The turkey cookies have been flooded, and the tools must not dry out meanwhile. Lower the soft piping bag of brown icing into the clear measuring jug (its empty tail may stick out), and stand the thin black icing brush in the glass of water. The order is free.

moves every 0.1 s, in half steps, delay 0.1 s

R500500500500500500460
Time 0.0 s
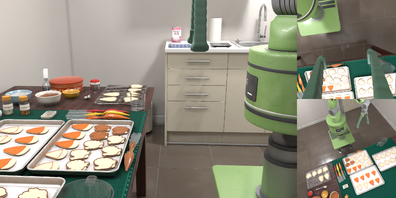C517 R531528458500600500492500400140e597397509

R495504508500500500460
R487512521500500502460
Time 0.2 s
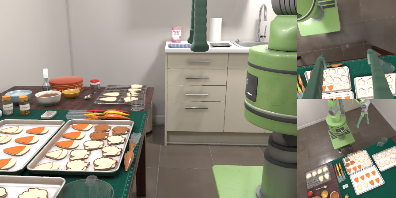C517 R530528459500600500492500400140e597397509

R475524538
R462534555500502502500
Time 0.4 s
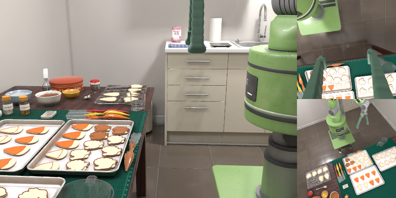C517 R528531463499600500492500400136e596398510

R455542567502502504460
R451546574502502506460
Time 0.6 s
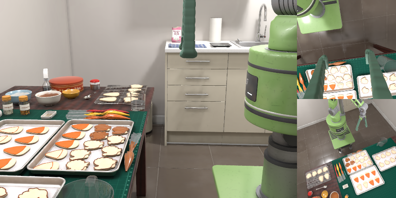C517 R523536470499600500491500400119e593399511

R447546578502502506460
R446546580502502506460
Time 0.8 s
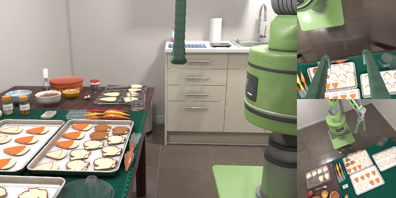C517 R517541479497600500491500400102e589400512

R447548578502502506460
R447548578505502508460
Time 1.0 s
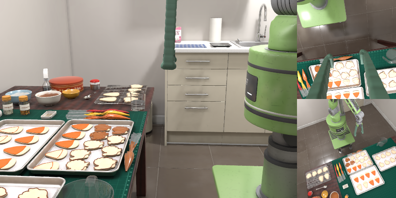C517 R511546488496600500490500401084e584401514

R447548578505502508460
R447546578502502506460
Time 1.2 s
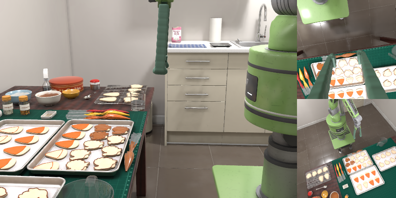C517 R506552496494600501489501401066e579403516

R445546578502502506460
R445546578505502508460
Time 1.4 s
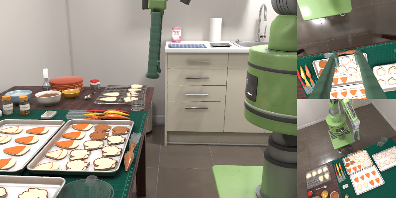C517 R501555503493600501488501401052e576405517

R447548578505500508460
R447548578502500506461
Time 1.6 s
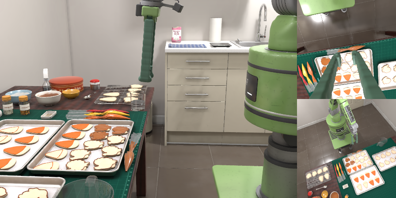C517 R494562514490600503488501401030e567409521

R447546578500502506500
R447546578500502506500
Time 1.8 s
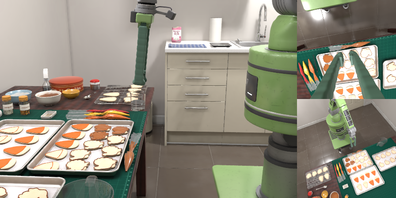C517 R488567523489599502487501401012e561413525

R447546578502502506500
R445548578503502508500
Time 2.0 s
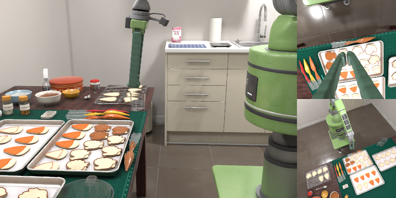C517 R483572531488599502487501401000e556418529

R447548578503502508500
R449548578502502506500
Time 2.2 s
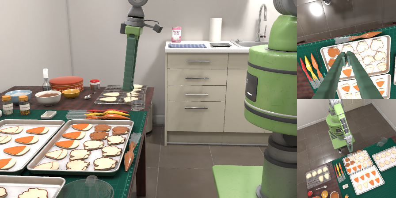C517 R477578540486599503486501401000e551422534

R447548578502502506500
R445548578504502506500
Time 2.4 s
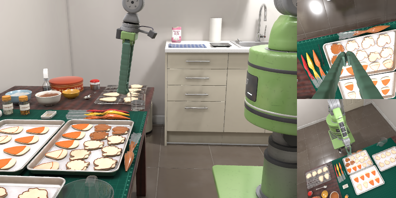C517 R473582547485599503486501401000e548425536

R447546578505502508500
R447546578
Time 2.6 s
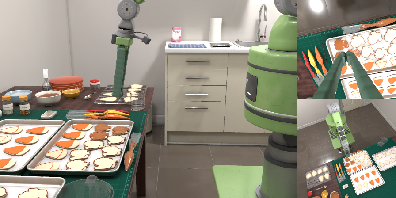C517 R465589558483598504485501401000e542434544

R447546578502502506500
R447548578504504506500
